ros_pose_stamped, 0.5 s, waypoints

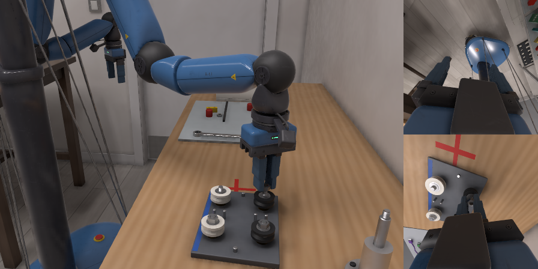R 188 -711 70, 0 0 -100, 96 -28 0, 16. L 276 250 87, 0 0 -100, 0 -100 0, 94. Base. Camera -268 -1132 427, 54 75 -38, 81 -58 0
right_pose: {position: {x: 0.1878, y: -0.7106, z: 0.0705}, orientation: {x: -0.800, y: -0.600, z: -0.002, w: 0.001}}
right_gripper: {position: 0.0161}
left_pose: {position: {x: 0.2764, y: 0.2498, z: 0.0870}, orientation: {x: -1.000, y: 0.000, z: 0.000, w: 0.000}}
left_gripper: {position: 0.0940}
base: {forward: 0.0000, left: 0.0000, turn_left: 0.000}

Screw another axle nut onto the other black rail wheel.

right_pose: {position: {x: 0.1879, y: -0.7109, z: 0.0642}, orientation: {x: -0.800, y: -0.600, z: -0.002, w: 0.000}}
right_gripper: {position: 0.0000}
base: {forward: -0.0001, left: -0.0001, turn_left: 0.000}
